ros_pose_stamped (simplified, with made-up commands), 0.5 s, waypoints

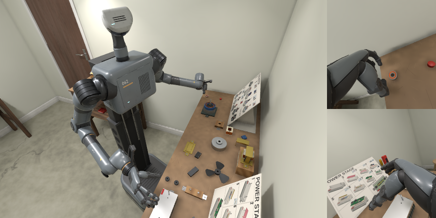R 463 -240 211, 77 50 -39, 61 -76 22, 96, tips 17 -13 122, 29 106 123, 6 107 125, -18 107 121. L 121 736 51, 17 5 -98, 45 -89 3, 27, tips 18 -17 107, 27 -76 109, 6 -44 75, -13 -40 66. Base. Camera 746 -434 897, -56 55 -62, 74 67 -7
right_pose: {position: {x: 0.4629, y: -0.2400, z: 0.2108}, orientation: {x: -0.765, y: -0.332, z: -0.544, w: 0.091}}
right_gripper: {position: 0.0960}
right_thumb: {thumb_x: 0.0168, thumb_y: -0.0127, thumb_z: 0.1219}
right_index: {index_x: 0.0291, index_y: 0.1060, index_z: 0.1235}
right_middle: {middle_x: 0.0056, middle_y: 0.1070, middle_z: 0.1246}
right_ring: {ring_x: -0.0180, ring_y: 0.1068, ring_z: 0.1211}
left_pose: {position: {x: 0.1210, y: 0.7357, z: 0.0508}, orientation: {x: -0.969, y: -0.231, z: -0.091, w: 0.005}}
left_gripper: {position: 0.0267}
left_thumb: {thumb_x: 0.0176, thumb_y: -0.0167, thumb_z: 0.1072}
left_index: {index_x: 0.0267, index_y: -0.0761, index_z: 0.1089}
left_middle: {middle_x: 0.0056, middle_y: -0.0436, middle_z: 0.0747}
left_ring: {ring_x: -0.0131, ring_y: -0.0398, ring_z: 0.0664}
base: {forward: 0.0000, left: 0.0000, turn_left: 0.000}

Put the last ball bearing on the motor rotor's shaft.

right_pose: {position: {x: 0.4629, y: -0.2403, z: 0.2109}, orientation: {x: -0.765, y: -0.332, z: -0.544, w: 0.092}}
right_index: {index_x: 0.0291, index_y: 0.1059, index_z: 0.1235}
left_pose: {position: {x: 0.1433, y: 0.7428, z: -0.0037}, orientation: {x: -0.969, y: -0.231, z: -0.091, w: 0.005}}
left_gripper: {position: 0.0268}
left_thumb: {thumb_x: 0.0177, thumb_y: -0.0163, thumb_z: 0.1071}
left_index: {index_x: 0.0270, index_y: -0.0763, index_z: 0.1090}
left_middle: {middle_x: 0.0056, middle_y: -0.0436, middle_z: 0.0742}
left_ring: {ring_x: -0.0132, ring_y: -0.0398, ring_z: 0.0665}
